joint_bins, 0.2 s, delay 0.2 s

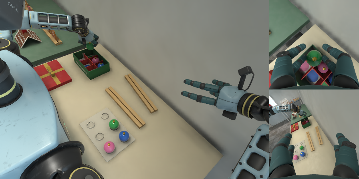R joints 52 48 -19 89 -66 88 -118, 520 -196 356, 14 88 -46, 91 -29 -30, 112, tips 19 -66 131, 19 66 131, -19 66 131, -19 -66 131. L joints 79 85 -92 102 -127 64 -16, 503 531 126, 40 40 -83, 71 -71 0, 41, tips 19 29 131, 19 -29 131, -19 -29 131, -19 29 131. Torso joints 698. Base. Camera 103 -323 743, 46 48 -75, 77 -63 7

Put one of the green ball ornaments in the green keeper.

128 128 128 128 128 128 128 255 128 128 128 128 128 128 128 128 128 128 128 128 128 129 128 129 128 128 128 95 128 128 128 128 128 128 128 128 128 128 126 127 128 128 128 128
